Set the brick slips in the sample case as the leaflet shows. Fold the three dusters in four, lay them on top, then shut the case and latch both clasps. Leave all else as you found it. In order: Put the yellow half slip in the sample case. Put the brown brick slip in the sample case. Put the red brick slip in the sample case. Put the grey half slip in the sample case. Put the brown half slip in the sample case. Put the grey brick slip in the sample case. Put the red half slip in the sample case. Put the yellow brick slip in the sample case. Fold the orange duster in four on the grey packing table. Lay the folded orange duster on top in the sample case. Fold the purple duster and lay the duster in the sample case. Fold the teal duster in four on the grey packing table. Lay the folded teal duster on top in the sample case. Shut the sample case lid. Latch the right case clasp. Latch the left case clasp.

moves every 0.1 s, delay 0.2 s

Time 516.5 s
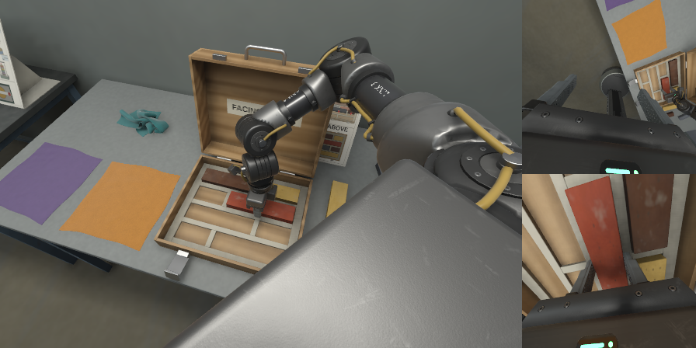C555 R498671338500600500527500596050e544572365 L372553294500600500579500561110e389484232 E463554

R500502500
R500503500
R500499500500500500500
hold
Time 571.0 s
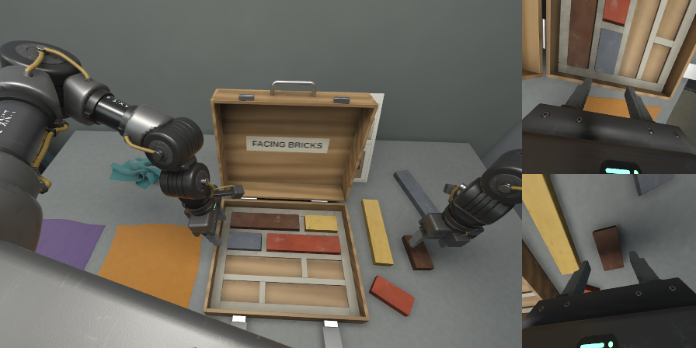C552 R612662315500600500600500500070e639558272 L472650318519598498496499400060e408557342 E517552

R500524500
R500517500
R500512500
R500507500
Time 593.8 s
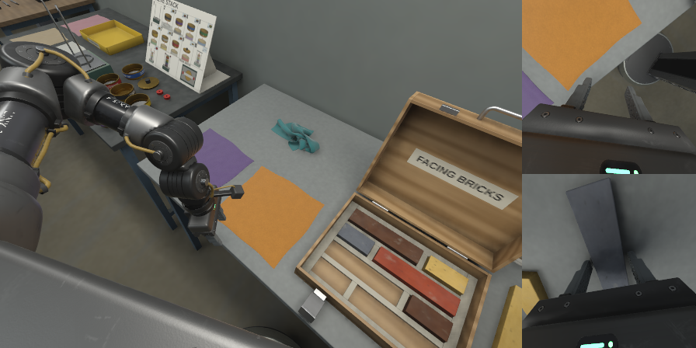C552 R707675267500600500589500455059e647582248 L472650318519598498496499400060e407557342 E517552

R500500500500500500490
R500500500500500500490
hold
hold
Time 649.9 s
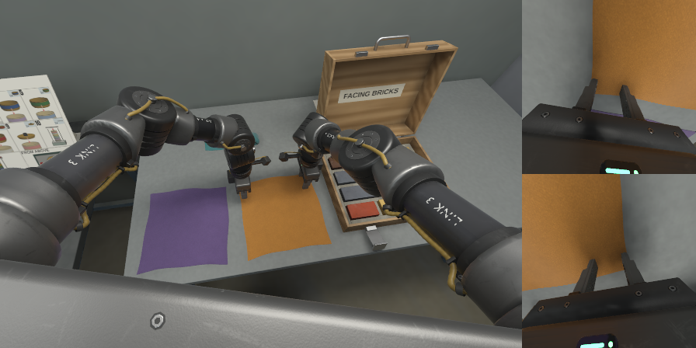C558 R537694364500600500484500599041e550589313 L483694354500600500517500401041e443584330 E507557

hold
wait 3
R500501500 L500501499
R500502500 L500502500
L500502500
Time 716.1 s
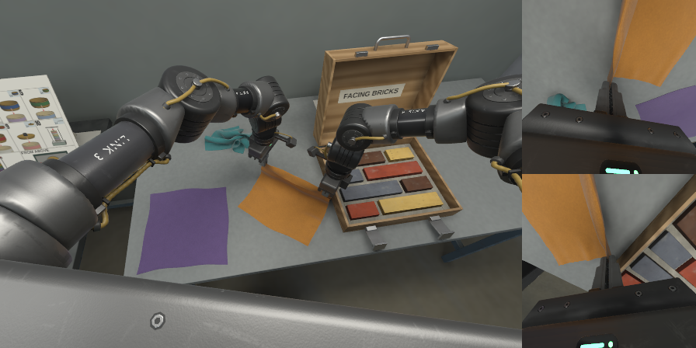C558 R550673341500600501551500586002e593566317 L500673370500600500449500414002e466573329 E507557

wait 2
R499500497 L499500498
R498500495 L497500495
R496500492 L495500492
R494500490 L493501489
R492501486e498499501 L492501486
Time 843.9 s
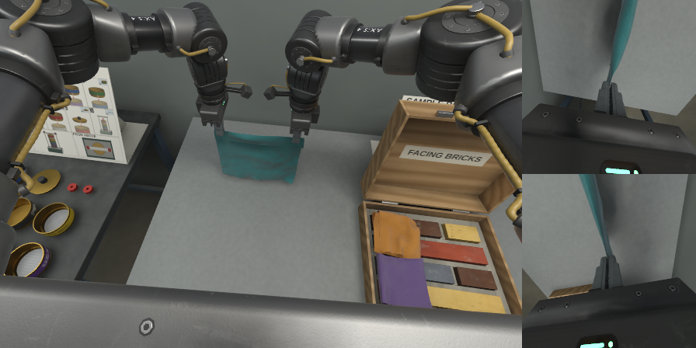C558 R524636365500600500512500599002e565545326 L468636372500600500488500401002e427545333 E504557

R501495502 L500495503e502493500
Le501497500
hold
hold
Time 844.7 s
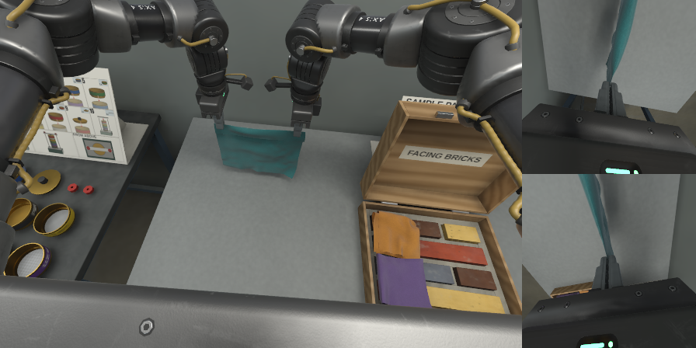C558 R524633367500600500513500599002e565543326 L469633374500600500487500401002e428542333 E504557

hold
hold
hold
hold
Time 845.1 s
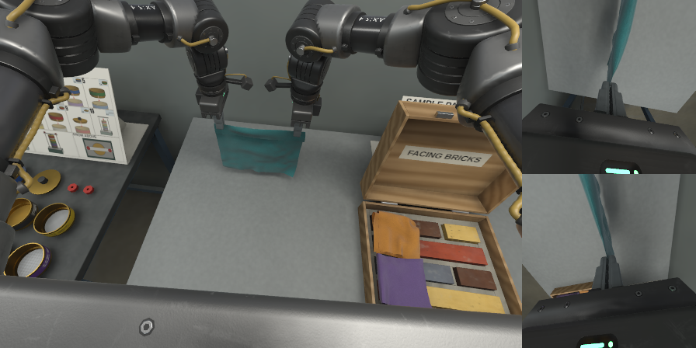C558 R524633367500600500513500599002e565543326 L469633374500600500487500401002e428542333 E504557

hold
hold
hold
hold
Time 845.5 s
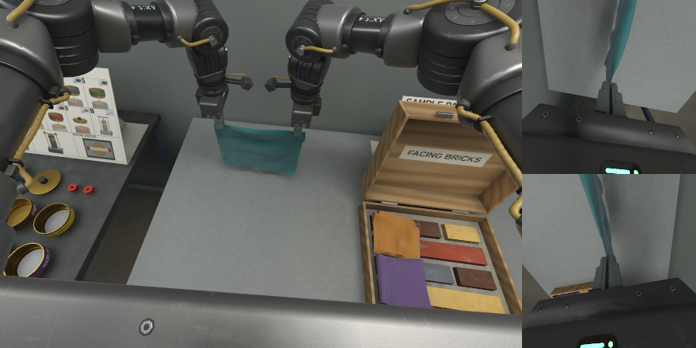C558 R524633367500600500513500599002e565543326 L469633374500600500487500401002e428542333 E504557

hold
hold
hold
hold
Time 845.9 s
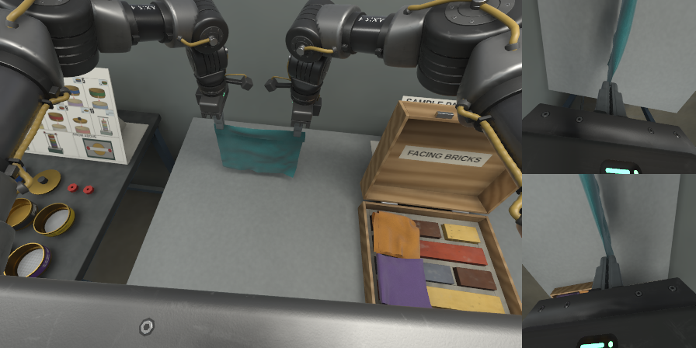C558 R524633367500600500513500599002e565543326 L469633374500600500487500401002e428542333 E504557

hold
hold
hold
hold
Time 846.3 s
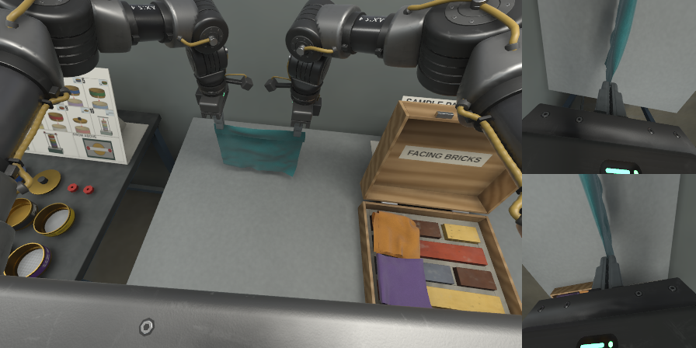C558 R524633367500600500513500599002e565543326 L469633374500600500487500401002e428542333 E504557

hold
hold
hold
hold
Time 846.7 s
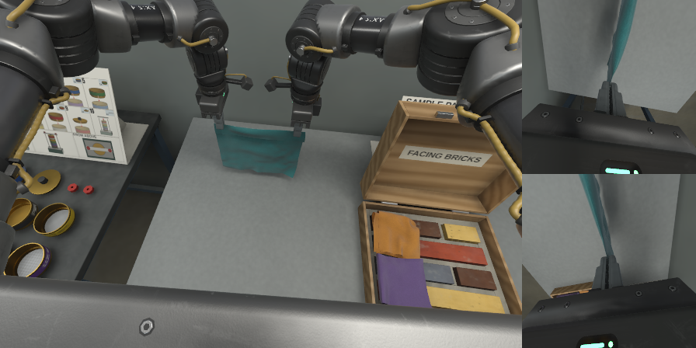C558 R524633367500600500513500599002e565543326 L469633374500600500487500401002e428542333 E504557

hold
hold
R499501497 L500501497
R499503494 L499504494
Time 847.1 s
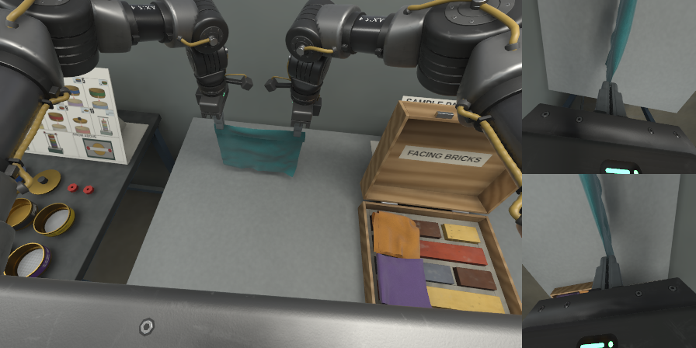C558 R524633367500600500513500599002e565543326 L469633374500600500487500401002e428542333 E504557

R498506490 L499506490
R498508486 L499508486
R497509482e510500500 L499509482
R497510478e507498499 L497510479
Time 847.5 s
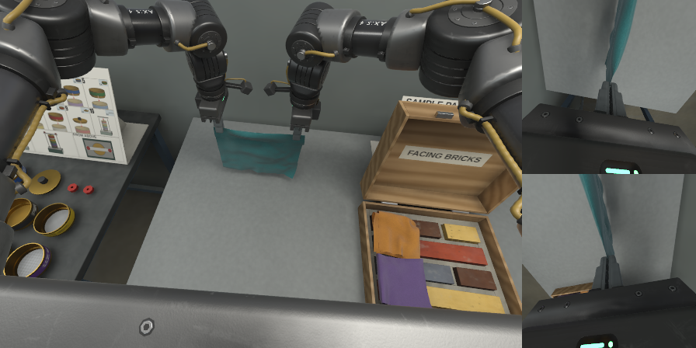C558 R524634364500600500513500599002e566544326 L468634371500600500487500401002e426543333 E504557

R497510476e508499499 L497509477e486503499
R497509476 L496509476
R496510476 L497510476
R497512477 L497513477
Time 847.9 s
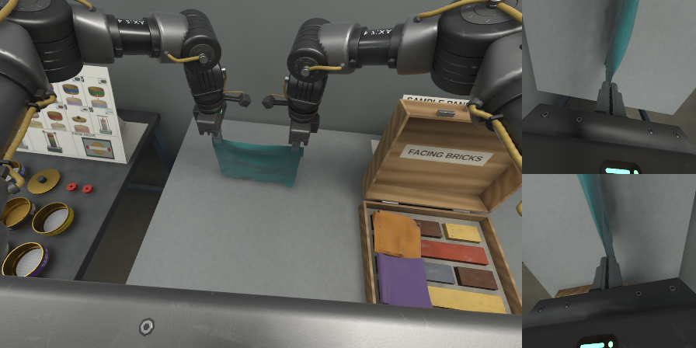C558 R523637357500600500513500599002e569543326 L468637364500600500487500401002e421544333 E504557

R497513479 L498513479
R498515480 L498514480
R497517481 L497516481
R497517481 L497517481
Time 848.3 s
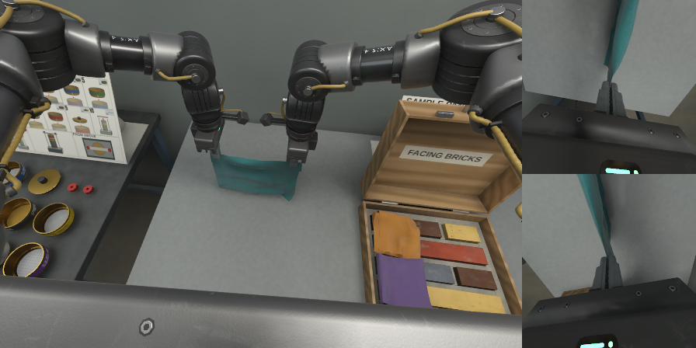C558 R521643346500600500513500599002e572547326 L466643353500600500487500401002e416548332 E504557

R498518481 L497518481
R498518482 L498519481
R498519482 L498518482
R497518482 L498518483
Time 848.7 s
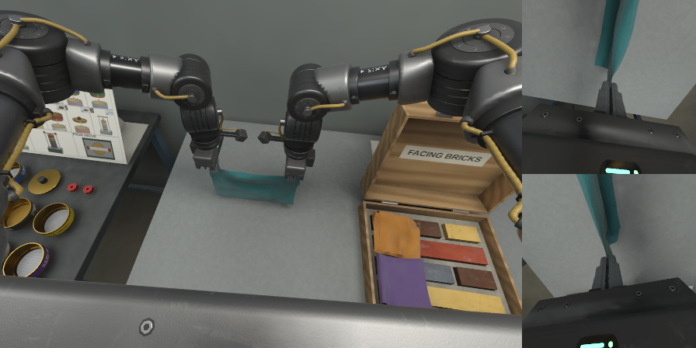C558 R520650339500600500513500599002e573553326 L465650346500600500487500401002e414553331 E504557

R498518482 L497518482
R497517482 L497518482e497512498
R497517481 L498517481e498512498
R497518481 L498518481e499512498
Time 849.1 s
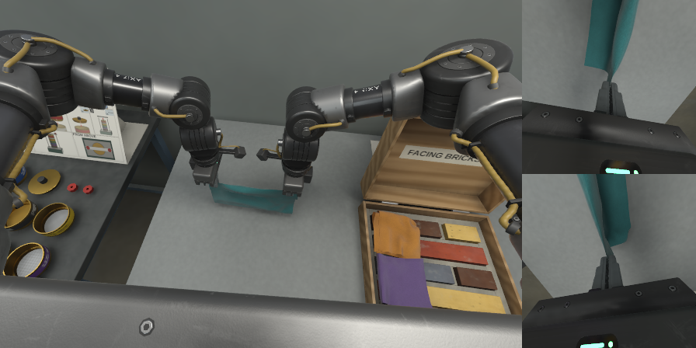C558 R520658331500600500513500599002e573559325 L464658338500600500487500401002e412559330 E504557

R498518482 L498518481
R498518482 L498518482
R498518482 L497518482
R498518481 L497518482
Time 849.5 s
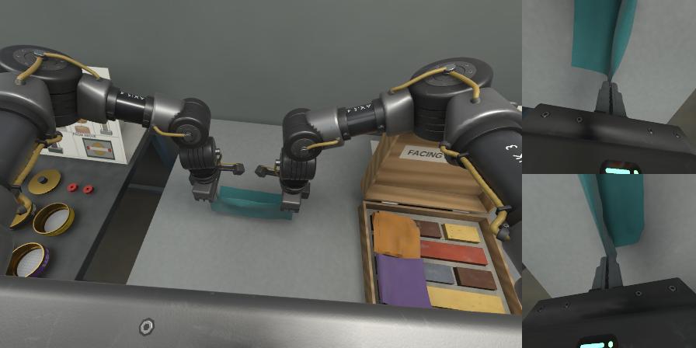C558 R518665324500600500513500599002e571565325 L464665331500600500487500401002e411564330 E504557

R498517482 L497517482
R497518481 L498517482
R497518482 L498517482
R498518481 L498518481
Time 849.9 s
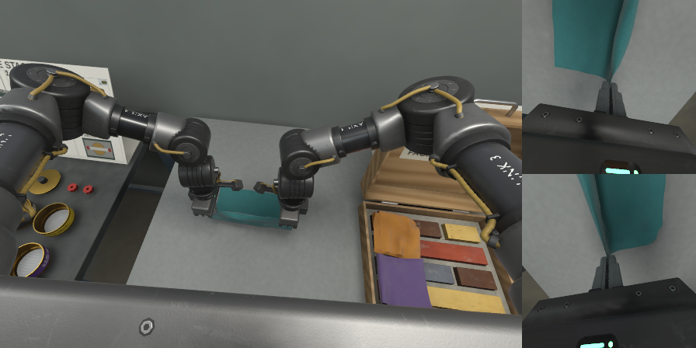C558 R518673317500600500513500599002e570572323 L463673323500600500487500401002e411571328 E504557

R498517481 L497518481
R498517482 L498517482
R498517483 L498517483
R498516485 L498516485
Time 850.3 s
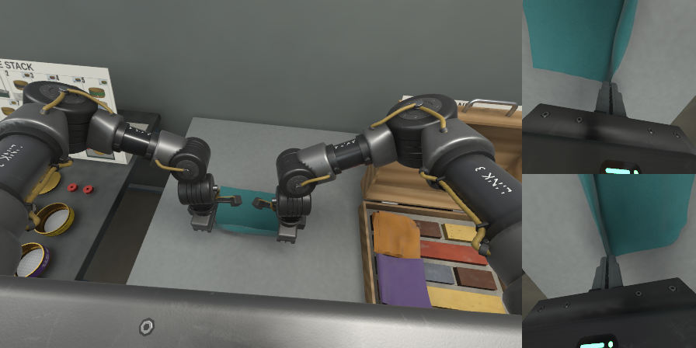C558 R517680309500600500513500599002e568579321 L462680316500600500487500401002e410578326 E504557

R498514487 L498514487
R498513488 L498513488
R499512493 L499512492e502508497
R500512496 L499512496
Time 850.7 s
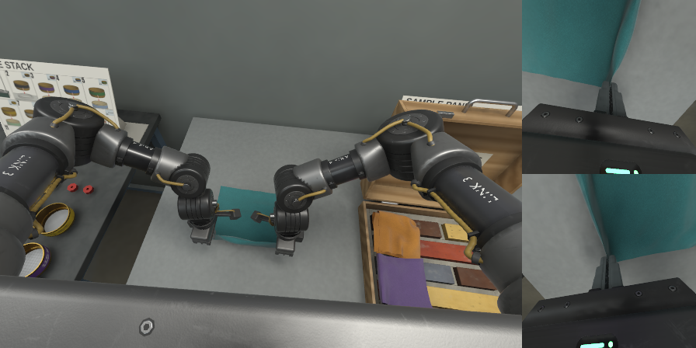C558 R516686303500600500513500599002e567586319 L461686310500600500487500401002e410584324 E504557

R500510500 L500510500
R500508502 L501508502
R500506502 L501506503
R501504502 L500505502
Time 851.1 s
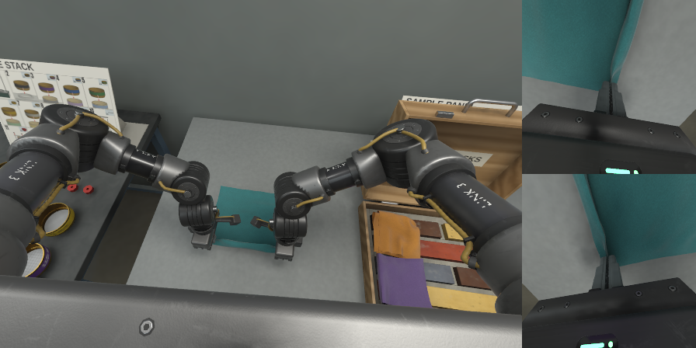C558 R516691302500600500513500599002e566590317 L461691308500600500487500401002e411587322 E504557

R501503501 L500503501
hold
hold
hold
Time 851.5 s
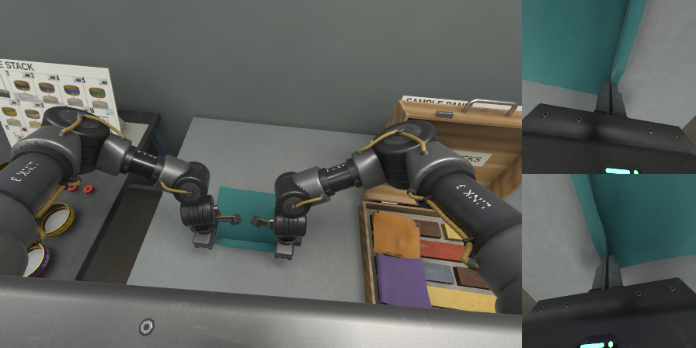C558 R515692303500600500513501599002e566590317 L461693309500600500487500401002e411588322 E504557

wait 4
R502501500
hold
hold
hold
R502501500501500499510 L499500501500499500510
R502501500500500499506 L499500501500499500506
hold
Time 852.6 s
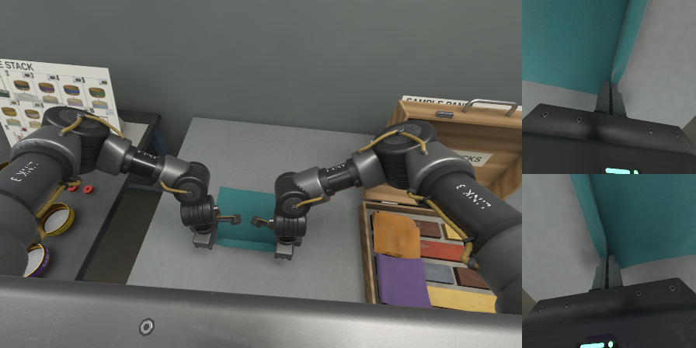C558 R515692302499600500513500599002e566590317 L461692309500600500487500401002e411588322 E504557

R500500501500500500500
R500500500
L500500499501500500497
hold
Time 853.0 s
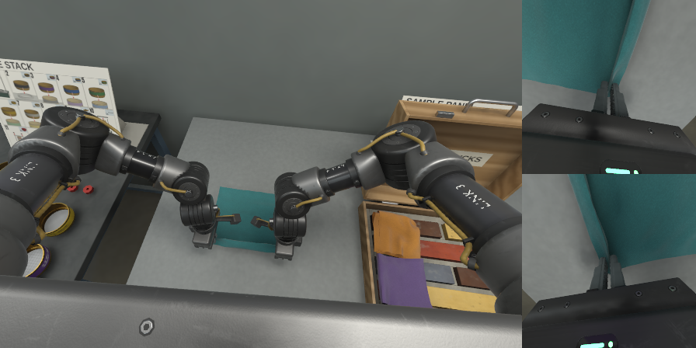C558 R516692302500600500513500599007e566590316 L461692309500600500488500401007e411588322 E504557

R500500500500500500497 L500501500500500500505
hold
R501502500500500500505
R501502500500500500507 L500501500500500500504
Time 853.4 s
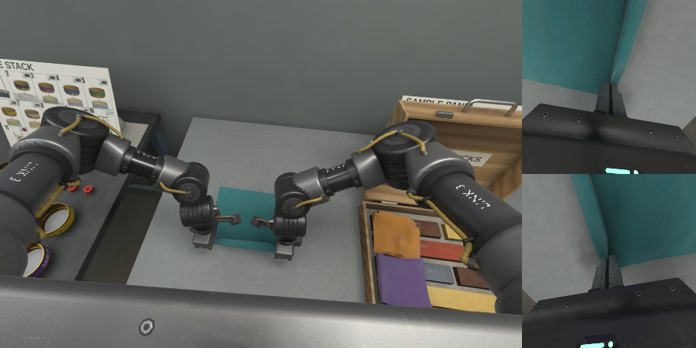C558 R516692302500600500513500599003e566590317 L461692309500600500488500401003e411588322 E504557

R501501499 L500500499
R500500498500500500504 L500500497500500500504
R499500497 L500500497
R499500497500499500504 L499501497500500500504
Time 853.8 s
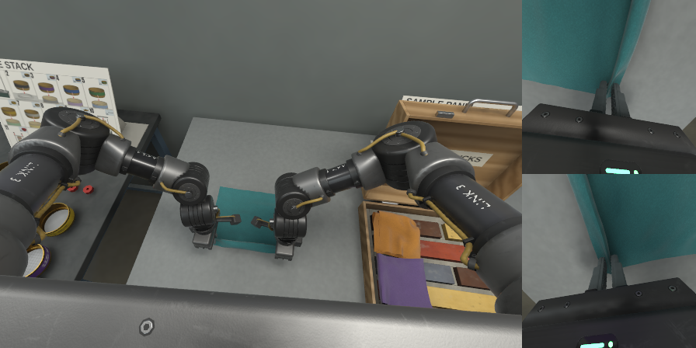C558 R516692302500600500513500599010e566591316 L461693309500600500488500401010e411588322 E504557

R499500497 L499501497
R500501497500500500504 L500501497500500500504
R500501497 L500500498
R500501498500500500504 L500500497500501500504
